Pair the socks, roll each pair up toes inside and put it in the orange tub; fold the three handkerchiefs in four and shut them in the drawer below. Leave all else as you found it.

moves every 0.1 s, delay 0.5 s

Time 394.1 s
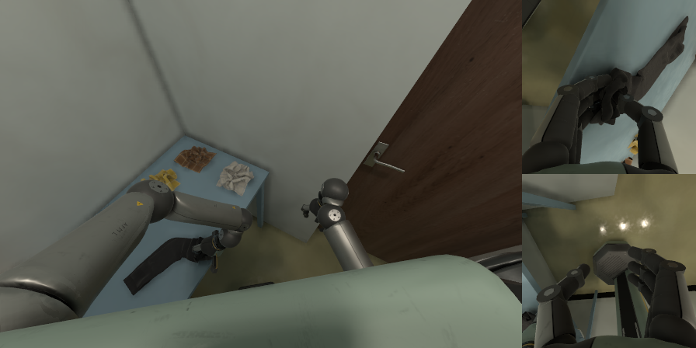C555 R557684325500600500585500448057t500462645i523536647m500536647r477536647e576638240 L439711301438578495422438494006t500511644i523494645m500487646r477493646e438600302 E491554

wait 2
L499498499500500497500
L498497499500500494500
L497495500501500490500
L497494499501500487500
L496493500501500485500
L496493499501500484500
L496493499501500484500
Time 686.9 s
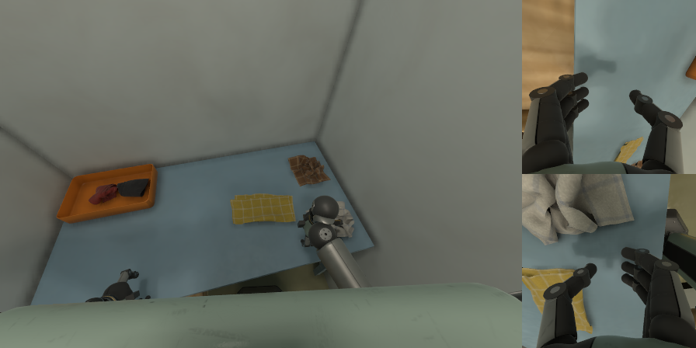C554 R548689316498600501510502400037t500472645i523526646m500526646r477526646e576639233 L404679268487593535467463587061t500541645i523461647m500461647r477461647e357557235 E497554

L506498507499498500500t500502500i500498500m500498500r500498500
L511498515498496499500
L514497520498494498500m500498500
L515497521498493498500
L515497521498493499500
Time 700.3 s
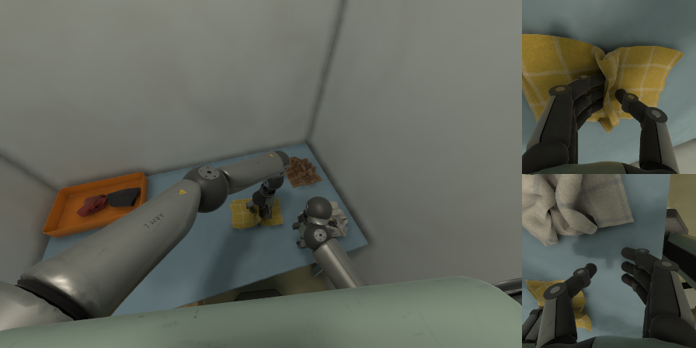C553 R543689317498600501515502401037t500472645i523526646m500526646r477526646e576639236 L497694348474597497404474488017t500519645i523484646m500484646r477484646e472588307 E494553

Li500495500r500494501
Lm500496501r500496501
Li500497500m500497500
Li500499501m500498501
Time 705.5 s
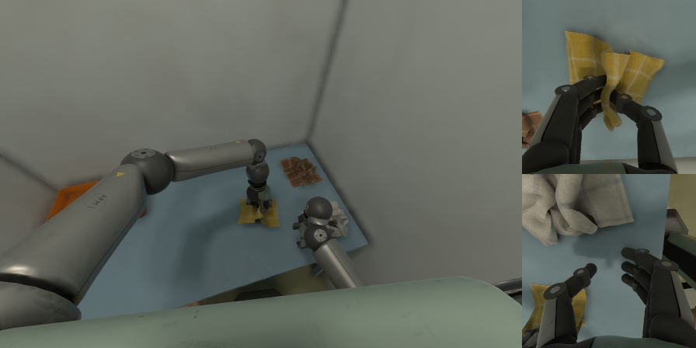C553 R544689317498600501515502401037t500472645i523526646m500526646r477526646e576639236 L500682348500600500401500488001t500507642i523493644m500488646r477493645e441583314 E494553

L498481497499500503500e507477504
L498483497499500503500e505480502
L498485497e503484502
L498487497500500502500e503487501
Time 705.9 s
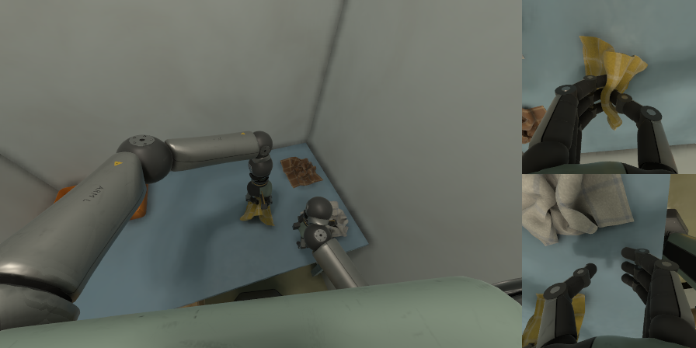C553 R544689317498600501515502401037t500472645i523526646m500526646r477526646e576639236 L499674348496600499401496488001t500507642i523493644m500488646r477493645e443575316 E494553

L498490499e504488501
L499494498t500495499i500501500e503493501
Le501496500
Lm500505498r500501499
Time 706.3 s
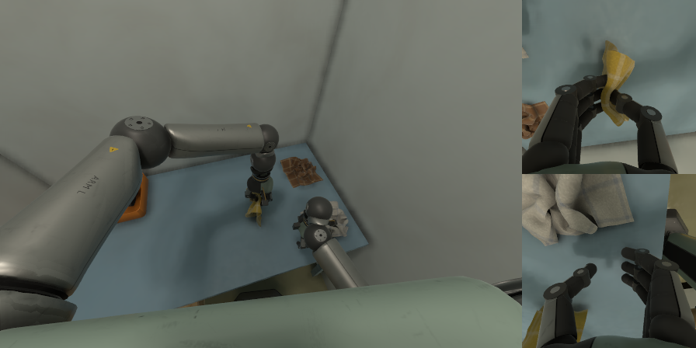C553 R544689317498600501515502401037t500472645i523526646m500526646r477526646e576639236 L499667347492600499401492488001t500507642i523493644m500488646r477493645e445566318 E494553

Lt500495498i500502500m500506498r500502500
Lm500507498
Lt500495498r500502500
hold
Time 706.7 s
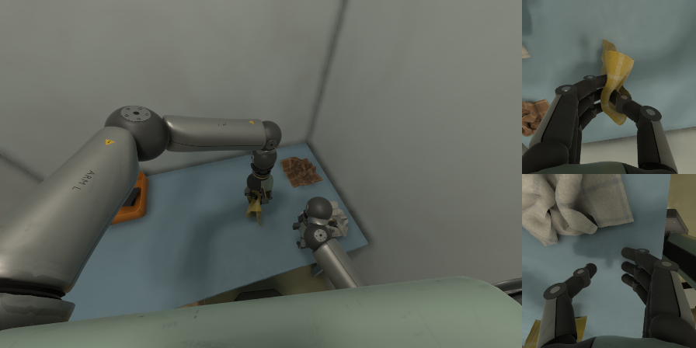C553 R544689317498600501515502401037t500472645i523526646m500526646r477526646e576639236 L498663347490600499401490488000t500506642i523493644m500489646r477493645e446561319 E494553

Lt500494498m500508498
Li500502499r500502499
hold
Lr500503499
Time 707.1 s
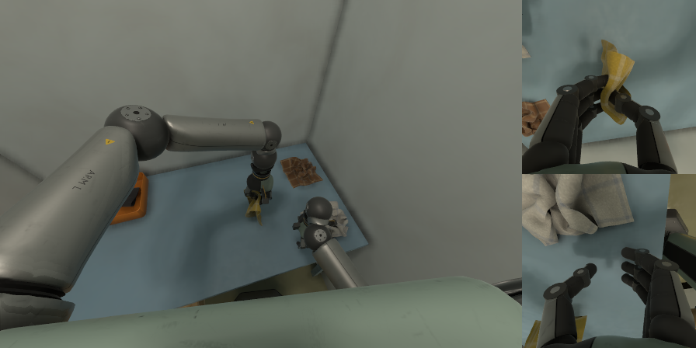C553 R544689317498600501515502401037t500472645i523526646m500526646r477526646e576639235 L498663347490600499401490488000t500506642i523494645m500488646r477493645e446561319 E494553

Lt500493497i500502500
Lm500509497
hold
hold
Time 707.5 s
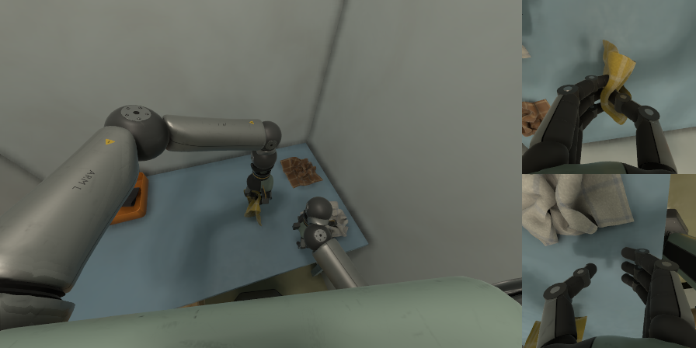C553 R544689317498600501515502401037t500472645i523526646m500526646r477526646e576639235 L498663347490600499401490488000t500506643i523495645m500488647r477494645e446561319 E494553

hold
hold
hold
hold
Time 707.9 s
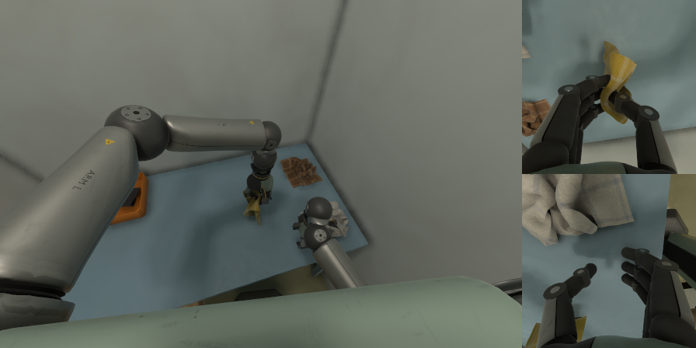C553 R544689317498600501515502401037t500472645i523526646m500526646r477526646e576639235 L498664347490600499401490488000t500506643i523495645m500488647r477495645e446561319 E494553

hold
hold
hold
hold
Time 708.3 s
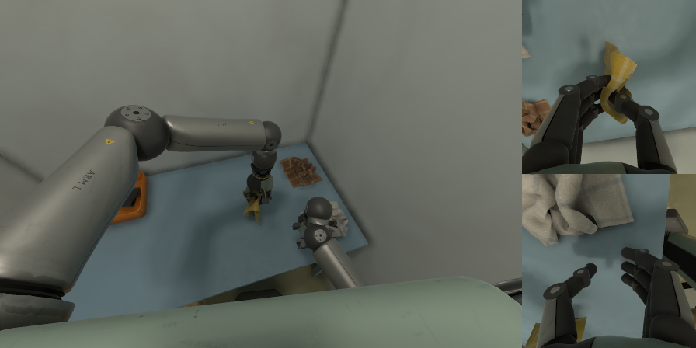C553 R544689317498600501515502401037t500472645i523526646m500526646r477526646e576639235 L498664347490600499401490488000t500506643i523495645m500488647r477495645e446561319 E494553

hold
hold
L494499495500500501500e498495500
L488499491e493490501
L481498487500500501500e487484501
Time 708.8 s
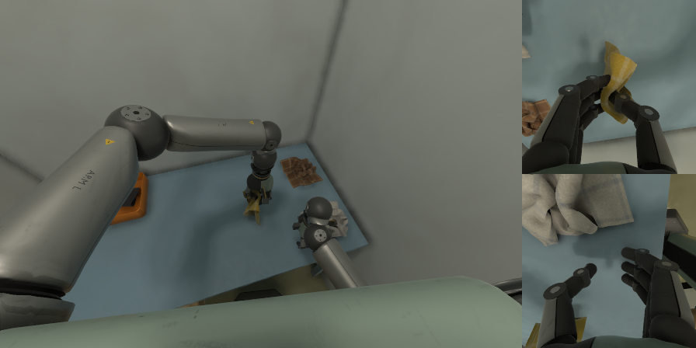C553 R544689317498600501515502401037t500472645i523526646m500526646r477526646e576639235 L498664347490600499401490488000t500506643i523495645m500488647r477495645e446561319 E494553

L476498483500499501500e482485501
L473498480500499501500e477491500
Re499500502 L471499479499499502500e475495498
L470500479499499502500
L472499479
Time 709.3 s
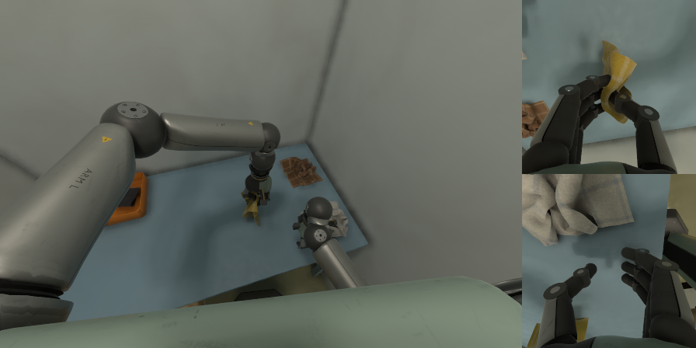C553 R543689317498600501515502401037t500472645i523526646m500526646r477526646e576639235 L496663345490599499401489488000t500506643i523495645m500488647r477495645e444558319 E494553

L472498479500499502500
L471499479
L471499479499499502500
L471499479499499502500e479495494
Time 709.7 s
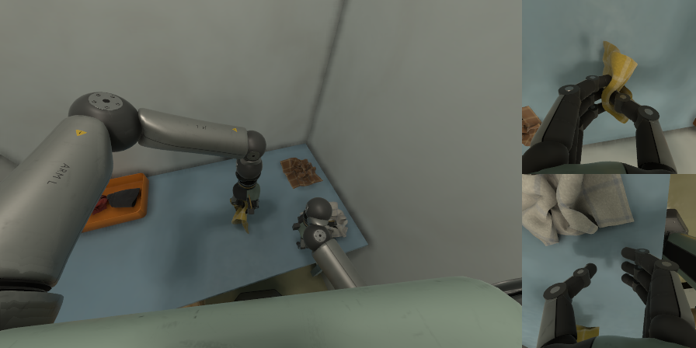C553 R544690317498600501515502401037t500472645i523526646m500526646r477526646e575639235 L486664338488599499402488486000t500506643i523495645m500488647r477495645e435555318 E494553

L471499479500499502500
L472499479500499502500
L471499478499499502500
L472499479499499502500
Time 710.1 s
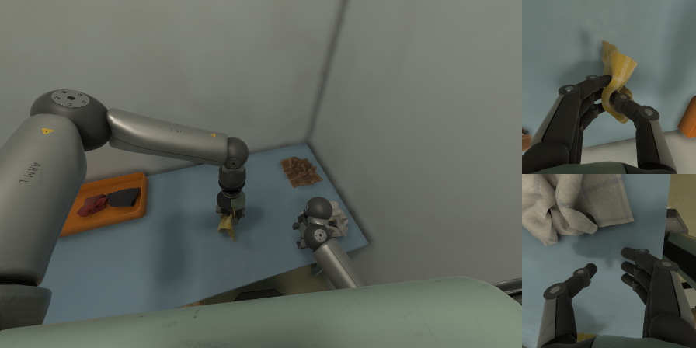C553 R544689317498600501515502401037t500472645i523526646m500526646r477526646e576639236 L472663328485599498402485485000t500506643i523495645m500488647r477495645e423553316 E494553

L472499479500499502500
L472499479500499502500
L471499478500499502500
L472500479500499502500e477498487
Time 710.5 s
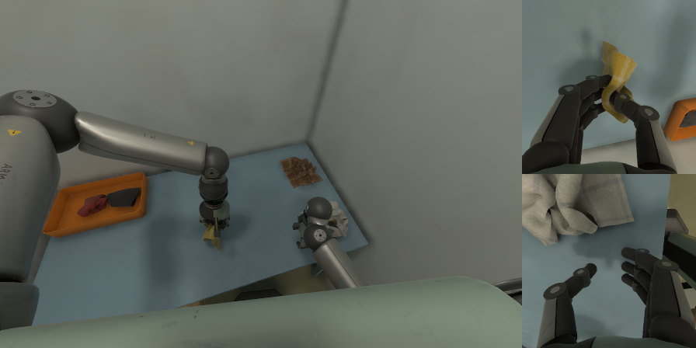C553 R544689317498600501515502401037t500472645i523526646m500526646r477526646e576639236 L459663319482598497403482484000t500506643i523495645m500488647r477495645e413551313 E494553

L470500479499499502500e478497486
L470499480499499502500e476495484
L470499480500499502500
L470500479500498502500e471504477
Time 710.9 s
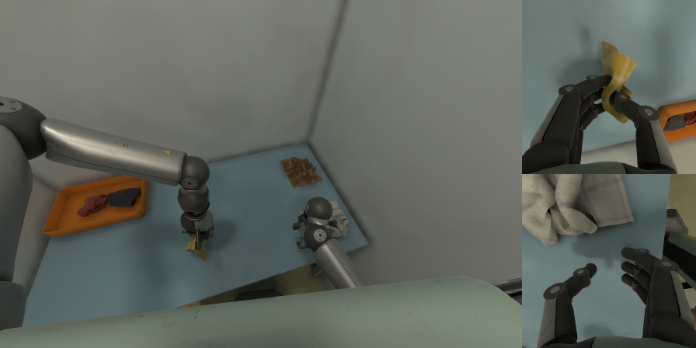C553 R544689317498600501515502401037t500472645i523526646m500526646r477526646e576639236 L447663310480598496404480482000t500506643i523495645m500488647r477495645e402551309 E494553

L469500480
L468500479500499502500
L469499480500499502500
L472499481
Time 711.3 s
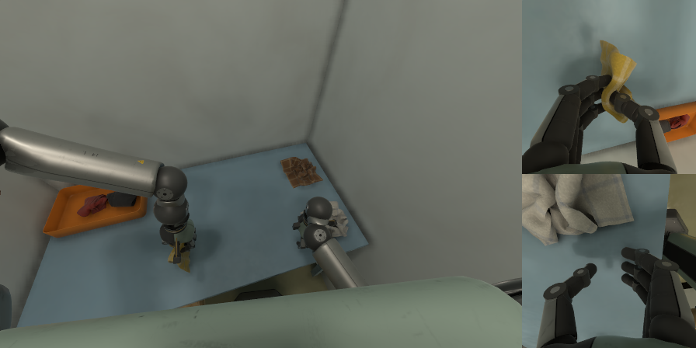C553 R544689317498600501515502401037t500472645i523526646m500526646r477526646e576639236 L434663301478597495405477481000t500506643i523495645m500488647r477495645e392550302 E494553

L483499488500499501500
hold
hold
hold
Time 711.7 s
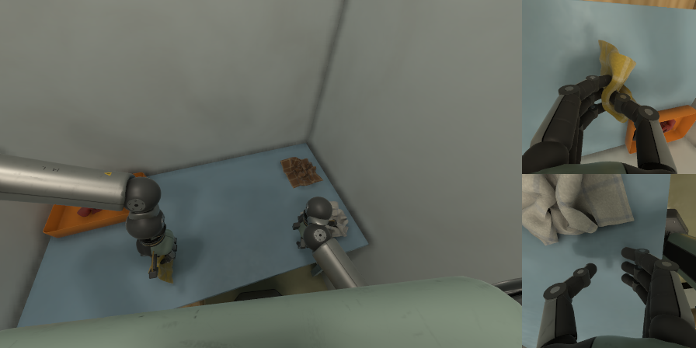C553 R544689317498600501515502401037t500472645i523526646m500526646r477526646e576639236 L420663292476597495405475479000t500506643i523495645m500488647r477495645e380551291 E494553

hold
hold
L501499498
hold
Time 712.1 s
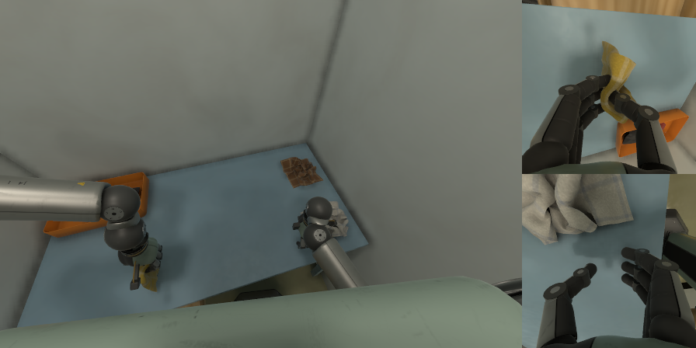C553 R544689317498600501515502401037t500472645i523526646m500526646r477526646e577639236 L412663287475597494406474478000t500506643i523495645m500488647r477495645e373551283 E494553

hold
hold
hold
L489500490
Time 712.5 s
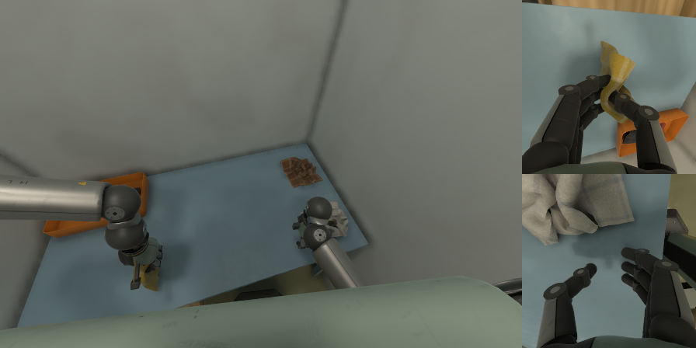C553 R544689317498600501515502401037t500472645i523526646m500526646r477526646e576639236 L412663287474597494406474478000t500506643i523495645m500488647r477495645e373551283 E494553

L477501481500499501500
L472501477500498501500i500502499
L472500477500499501500
L473500477499499502500e481509455
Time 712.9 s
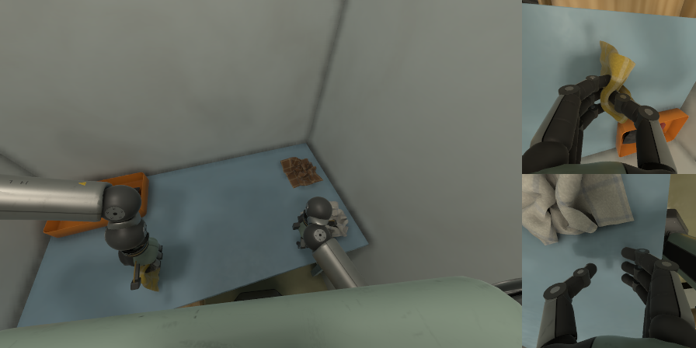C553 R544689317498600501515502401037t500472645i523526646m500526646r477526646e576639236 L413663287474597494406474478000t500506643i523495645m500488647r477495645e373551283 E494553

L475500478e483512451
L476499478500499502500e486511449
L478499476500498502500e489510449
L479499475500498502500e495508451
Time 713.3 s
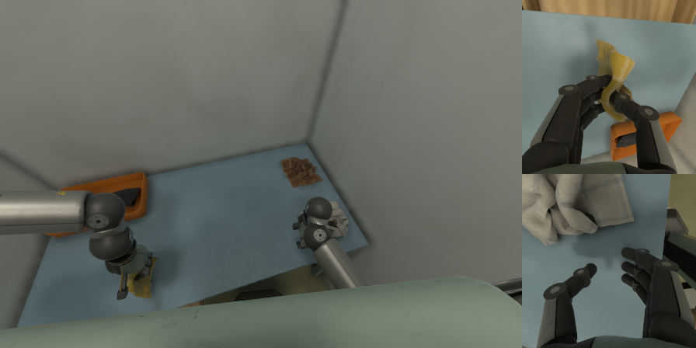C553 R544689317498600501515502401037t500472645i523526646m500526646r477526646e576639236 L404664281474596493407473477000t500506643i523496645m500488647r477495645e366552271 E494553

L481500475500499502500
L483500473500500502500
L485500471500500502500e502498457
L487499468499500502500e503492459
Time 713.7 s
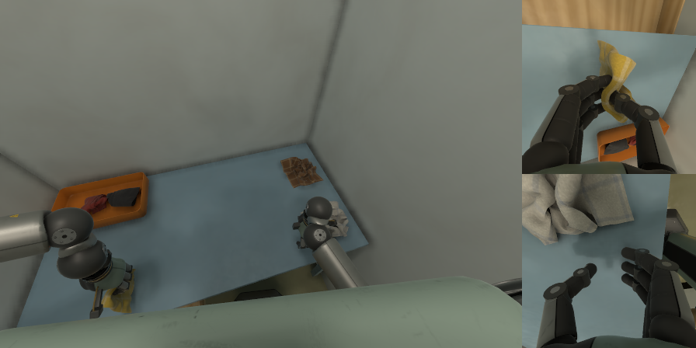C553 R544689317498600501515502401037t500472645i523526646m500526646r477526646e577639236 L393664271472596492407471476000t500506643i523496645m500488647r477495645e359556249 E494553

L488499465499500502500e506486460
L489500465500500502500
L490500463500500502500
L491500463500500502500
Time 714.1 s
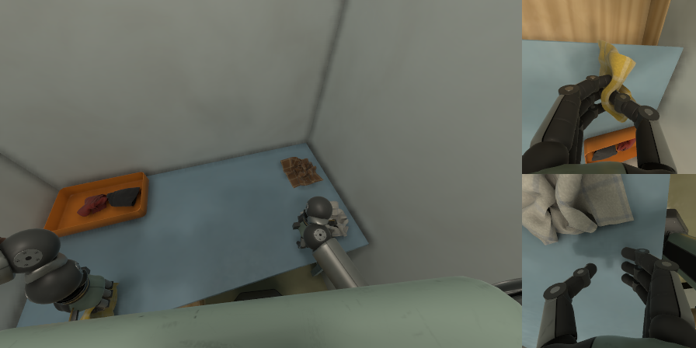C553 R544689318498600501515502401037t500472645i523526646m500526646r477526646e577639237 L384664260470595492408469474000t500506643i523496645m500488647r477495645e357558228 E494553

L491500462
L491500464500500501500e526483451
L490500467500500502500e528485456
L490501469e528486462
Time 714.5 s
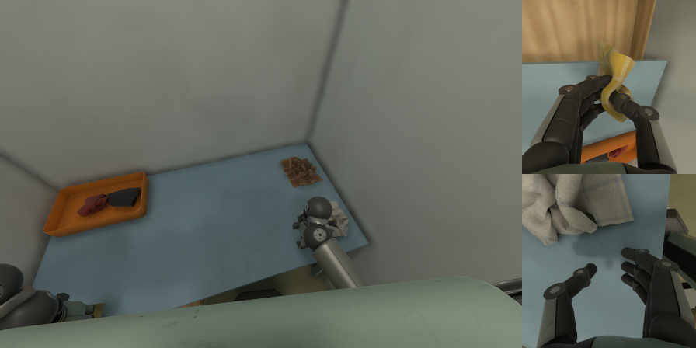C553 R544689318498600501515502401037t500472645i523526646m500526646r477526646e576639237 L378664246468594490409466474000t500506643i523496645m500488647r477495645e360553209 E494553

L489503471499501502500e526490468
L487509474
L487515477500500502500e508496492
L487519480500500502500e497497504
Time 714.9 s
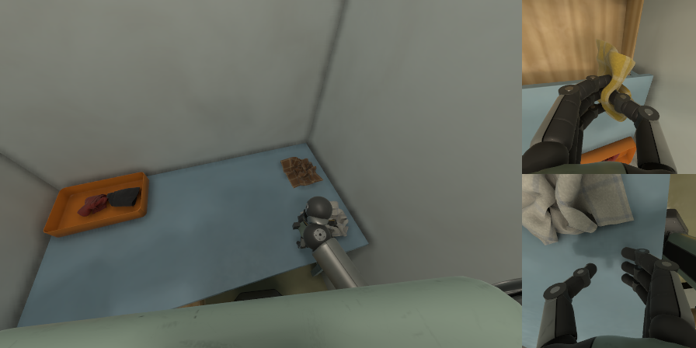C553 R544689318498600501515502401037t500472645i523526646m500526646r477526646e576639237 L374665230466593490410464474000t500506643i523496645m500488647r477495645e369546188 E494553

L489519484e495503505
L492515489500500501500e497506502
L495511493
L498505496
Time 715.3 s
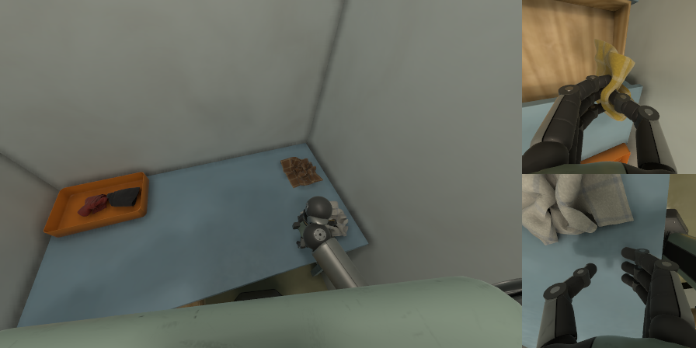C553 R544689318498600501515502401037t500472645i523526646m500526646r477526646e576639237 L368667217463592489411462475000t500506643i523496645m500488647r477495645e380542175 E494553

hold
hold
hold
hold
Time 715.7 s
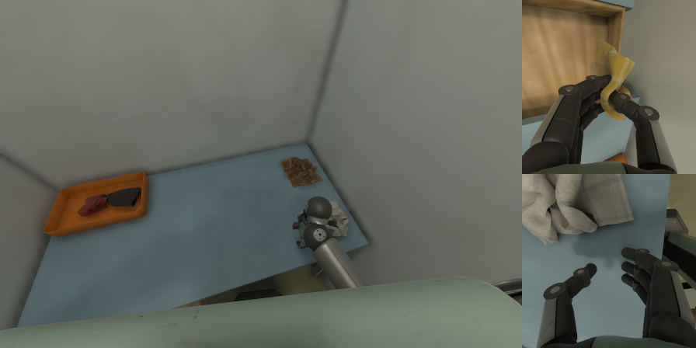C553 R544689318498600501515502401037t500472645i523526646m500526646r477526646e577639237 L363675210462592489412460475000t500506643i523496645m500488647r477495645e379542176 E494553

L502499500
L502499501
hold
hold
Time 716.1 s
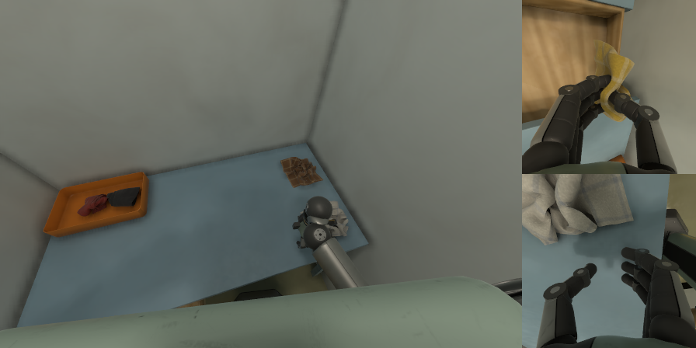C553 R544689318498600501515502401037t500472645i523526646m500526646r477526646e576639237 L362677209461592489412460475000t500506643i523496645m500488647r477495645e378543177 E494553

hold
hold
hold
hold
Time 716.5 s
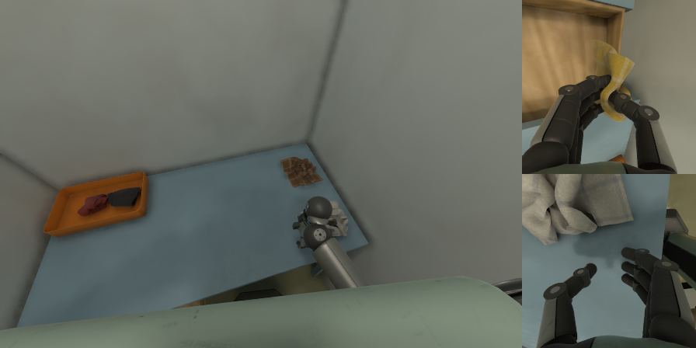C553 R544689318498600501515502401037t500472645i523526646m500526646r477526646e576639237 L362677209461592489412460475000t500506643i523496645m500488647r477495645e378543177 E494553

hold
hold
hold
hold
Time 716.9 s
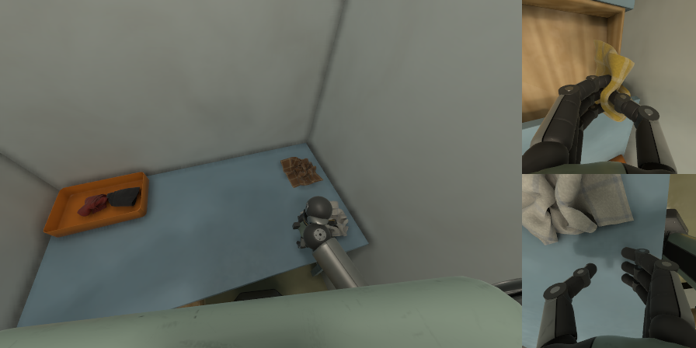C553 R544689318498600501515502401037t500472645i523526646m500526646r477526646e576639237 L362677209461592489412460475000t500506643i523496645m500488647r477495645e378543177 E494553

hold
hold
hold
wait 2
L500503500500500501500
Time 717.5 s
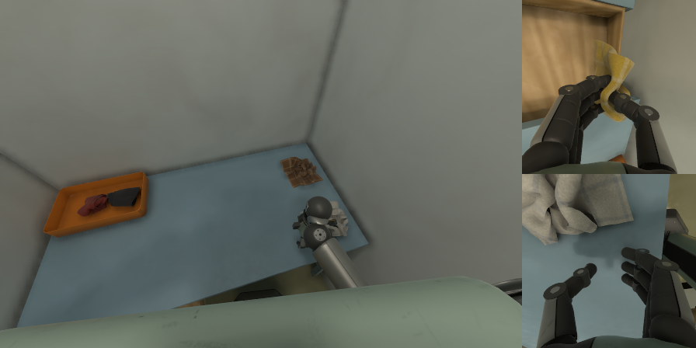C553 R544689318498600501515502401037t500472645i523526646m500526646r477526646e576639237 L362677210461592489412460475000t500506643i523496645m500488647r477495645e378543177 E494553

L499506499
L497509499499500501500e489506513
L495510498499500502500e481504525
L494512498499500503500e469499547
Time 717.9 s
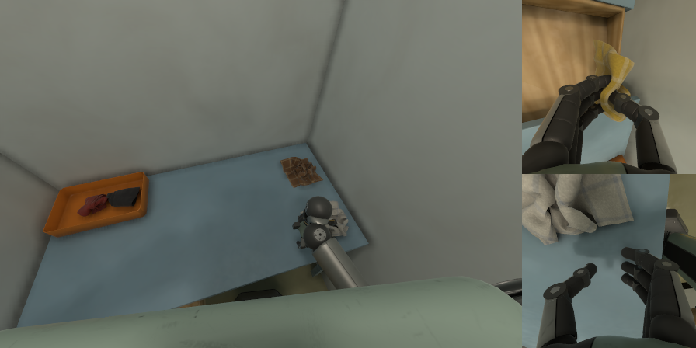C553 R544689318498600501515502401037t500472645i523526646m500526646r477526646e576639237 L362677209461592489412460475000t500506643i523496645m500488647r477495645e378543177 E494553

L495513498e470502551
L494514498500500501500e480508539
L491512496500500502500e487509528
L490511495e490510525
